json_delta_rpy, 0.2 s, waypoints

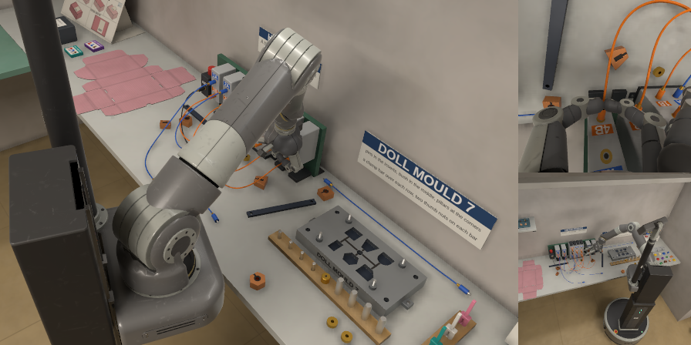R 529 481 97, 16 24 -96, -34 92 18, 0, tips 0 -13 159, 30 126 156, 0 8 161, -30 126 156. Base. Camera -22 -604 1107, 30 69 -66, 94 -35 6

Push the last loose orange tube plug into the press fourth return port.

{"arm": {"position": {"x": 17.4, "y": 3.3, "z": 5.9}, "rotation": {"roll": 0.5, "pitch": -1.0, "yaw": 0.0}, "thumb": {"thumb_x": 0.0, "thumb_y": 11.6, "thumb_z": -7.8}, "index": {"index_x": 0.0, "index_y": 0.3, "index_z": -0.3}, "middle": {"middle_x": 0.0, "middle_y": -18.3, "middle_z": -12.3}, "ring": {"ring_x": 0.0, "ring_y": 0.3, "ring_z": -0.3}}, "base": {"forward": 0.2, "left": 0.0, "turn_left": 0.0}}
